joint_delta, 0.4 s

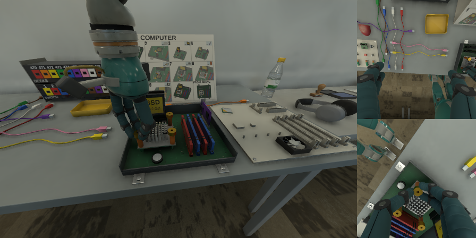R joints 96 26 -81 94 85 -81 46, 408 45 72, 1 -1 -100, 74 67 0, 8, tips 0 -12 145, 12 12 146, -12 12 146. L joints 98 77 -62 80 -81 107 -62, 511 372 313, 0 1 -100, 0 -100 -1, 126, tips 0 75 145, 12 -74 147, -12 -74 147. Torso joints 467. Base. Head -8 33. Camera 196 -12 236, 83 -12 -54, -14 -99 0

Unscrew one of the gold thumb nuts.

R513503489500510511001492t500517491i500488495m500488495 L502501501501500501501500 B500500500
